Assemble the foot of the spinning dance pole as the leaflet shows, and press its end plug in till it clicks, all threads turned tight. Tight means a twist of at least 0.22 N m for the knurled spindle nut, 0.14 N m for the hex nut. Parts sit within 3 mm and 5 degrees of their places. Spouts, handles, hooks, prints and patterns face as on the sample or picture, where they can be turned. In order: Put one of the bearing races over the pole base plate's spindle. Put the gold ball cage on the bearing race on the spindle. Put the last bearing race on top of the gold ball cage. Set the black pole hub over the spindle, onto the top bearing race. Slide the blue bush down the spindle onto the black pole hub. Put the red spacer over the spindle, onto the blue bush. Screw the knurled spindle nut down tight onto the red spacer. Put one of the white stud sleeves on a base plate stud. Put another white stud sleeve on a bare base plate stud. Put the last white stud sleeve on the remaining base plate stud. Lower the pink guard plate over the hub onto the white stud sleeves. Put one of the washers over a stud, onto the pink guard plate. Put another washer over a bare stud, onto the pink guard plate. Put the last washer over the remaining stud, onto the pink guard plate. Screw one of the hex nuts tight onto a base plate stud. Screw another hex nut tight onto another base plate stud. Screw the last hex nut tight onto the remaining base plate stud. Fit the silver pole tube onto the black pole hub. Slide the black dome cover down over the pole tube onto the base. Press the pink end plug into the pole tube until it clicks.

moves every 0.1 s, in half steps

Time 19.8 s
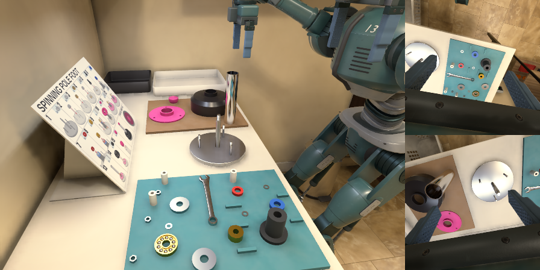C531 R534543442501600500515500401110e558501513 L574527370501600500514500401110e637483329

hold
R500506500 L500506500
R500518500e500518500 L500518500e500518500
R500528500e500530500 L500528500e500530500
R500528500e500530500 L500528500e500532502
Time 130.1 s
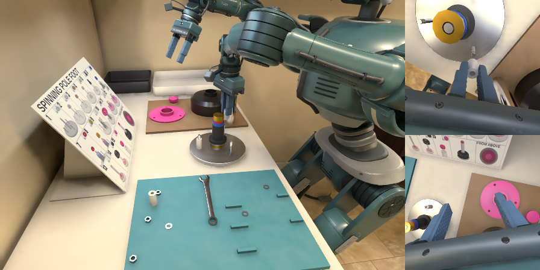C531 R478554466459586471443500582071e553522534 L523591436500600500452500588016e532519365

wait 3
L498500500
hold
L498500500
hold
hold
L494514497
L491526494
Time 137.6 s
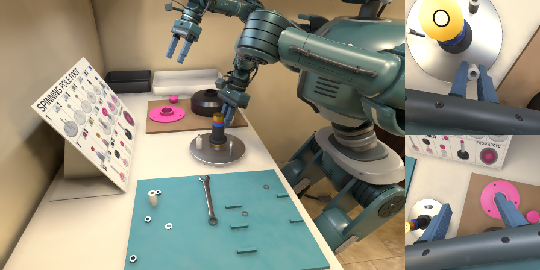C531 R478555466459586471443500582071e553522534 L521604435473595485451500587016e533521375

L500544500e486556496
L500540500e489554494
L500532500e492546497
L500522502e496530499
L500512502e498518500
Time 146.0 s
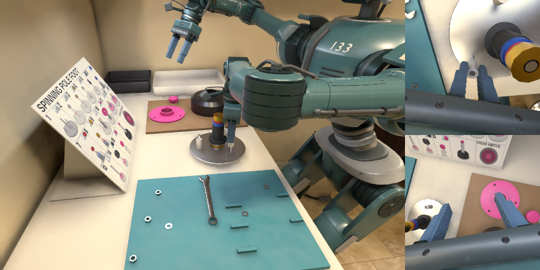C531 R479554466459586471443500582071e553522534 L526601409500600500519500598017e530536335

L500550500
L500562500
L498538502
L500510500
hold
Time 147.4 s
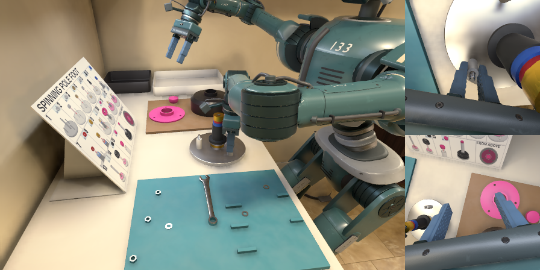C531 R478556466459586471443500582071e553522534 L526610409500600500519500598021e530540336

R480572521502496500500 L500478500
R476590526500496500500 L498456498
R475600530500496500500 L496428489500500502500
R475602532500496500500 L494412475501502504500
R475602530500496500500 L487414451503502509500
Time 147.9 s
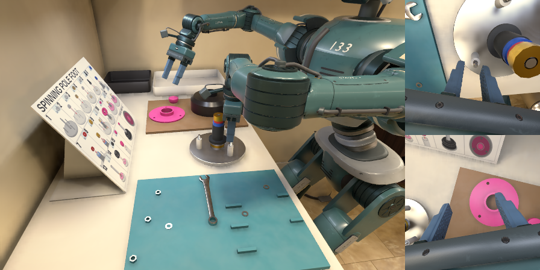C531 R472578473460587470440500580071e553530536 L525596407498600501520500598027e531533332

R475600532500496500500e490512496 L481428430502502511500
R475598530e485514494 L475446413502502512500e542466414
R475592528500496502500e483522493 L473462405502502514500
R480576523e483524493 L471470400503504517500
R485552518 L471470400503504517500
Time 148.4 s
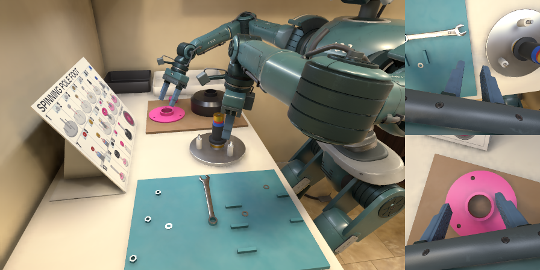C531 R466603480461587468437500578071e550535534 L519583385486599504522500598027e543526310

R493526509 L471468400503504517500
L471470400503502517500
L471470400503502517500
L471470400503504517500
L473470401503504517500
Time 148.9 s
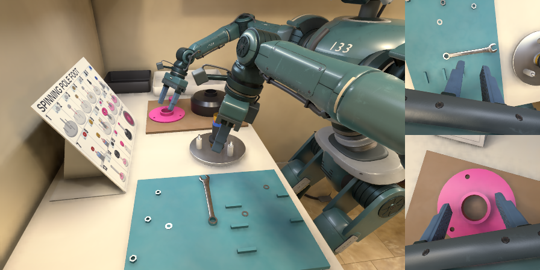C531 R465606481461586468438500578071e549536534 L511575359471595508525499597027e563528289

L473468401504502515500e584508453
L471468400504502515500
L471468402503504517500
L473470405503504517500
L474472409504502515500
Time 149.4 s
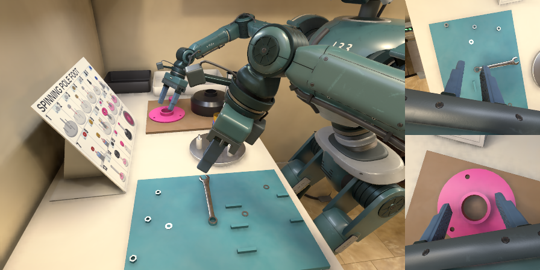C531 R465606481461586468438500578071e549535534 L505566333458590513528500596027e584532279

L479478428502502512500
L485484451503502509500
L494492475
hold
L500500500
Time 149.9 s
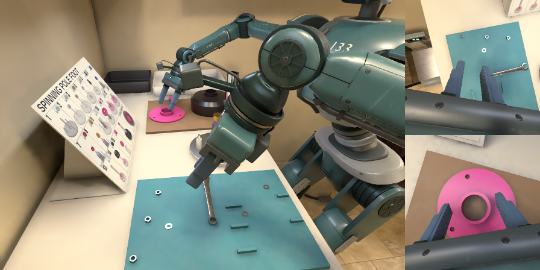C531 R465606481461586469438500578071e549535534 L502563321452586515529500596027e591534277

hold
hold
hold
R500516498
R500530498502498498500
R500534500
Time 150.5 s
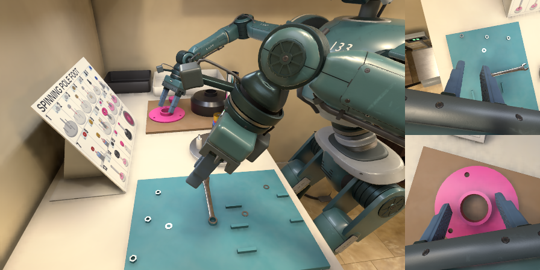C531 R465610481461587469437500578071e548536533 L502563321452587515529500596027e591534277

R500526500500500500500
R502516500
hold
hold
R500500500500500500460
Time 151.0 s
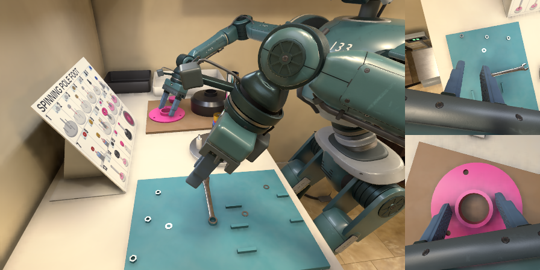C531 R465613481461587469437500578070e547537533 L502563321452586515529500596027e591534277

R500500500500500500460
R500500500500500500460
R500500500500500500460
R500500500500500500490
R500500500500500500490
R500500500500500500490
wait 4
R500478500
R503454496
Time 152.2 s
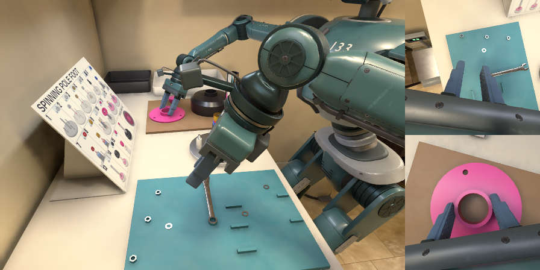C531 R465612481462587469437500578057e547537533 L501563321452587515529500596027e591534277

R513428480500504502500 L500500500
R530420462500510500500
R545428444500516500500
R555446432500518500500
R561460425500518500500
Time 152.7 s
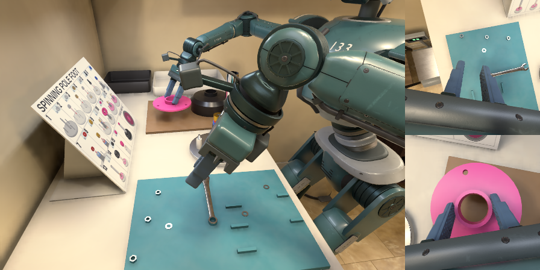C531 R474595471458587473445499584057e552533535 L501563321452587515529500596027e590534277

R563462423498520500500e487476490
R563462423498520500500
R563460423498520500500
R563462423500520500500
R563462423500522500500
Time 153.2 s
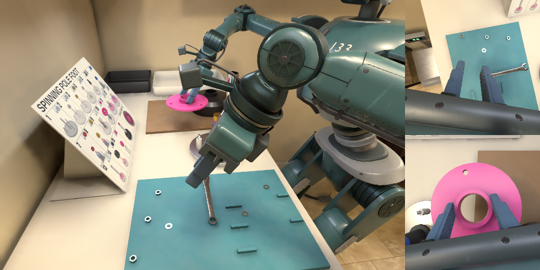C531 R490585451454587481461499592057e545527530 L501563321452587515529500596027e590534278

R563462423498522500500
R563462423498520500500e442444432
R563462423498520500500e441440414
R563462423498520500500e446436404
R563468425498520500500e454438395
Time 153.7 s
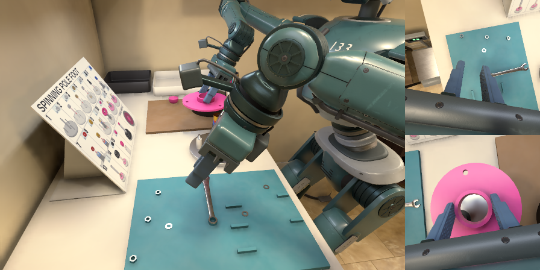C531 R507576431451587490479500598057e530512511 L501563321452587515529500596027e590534278

R557476432500518500500
R540502454500512500500
R518526477
R505526495498502500500
hold
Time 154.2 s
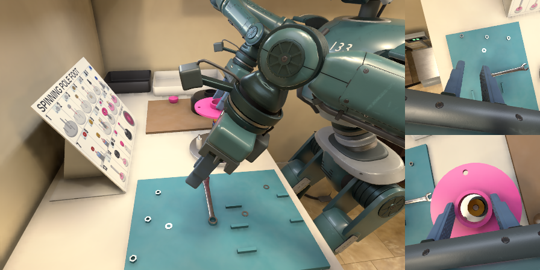C531 R515577421450587494488500599057e522507493 L501563321452587515529500596027e590534277

hold
hold
R500512502
R500524502
R502530502
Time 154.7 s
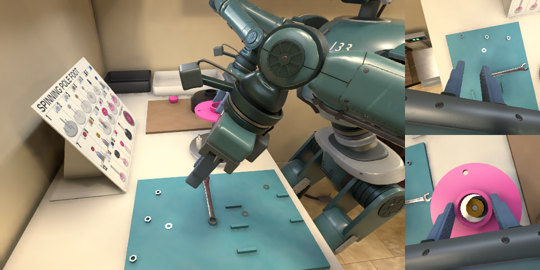C531 R515580421450587494488500599057e522508493 L501563321452587515529500596027e590534277

R502528500
R500534500
R500542500
R500550500e485524481
R502554500e485526479
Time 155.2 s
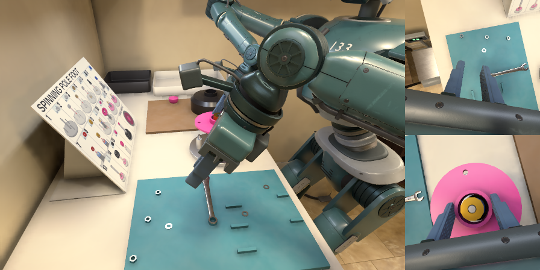C531 R515591421450587494488500599057e518514490 L501563321452587515529500596027e590534277

R502550500
R500538500
R500520500
hold
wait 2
R500500500
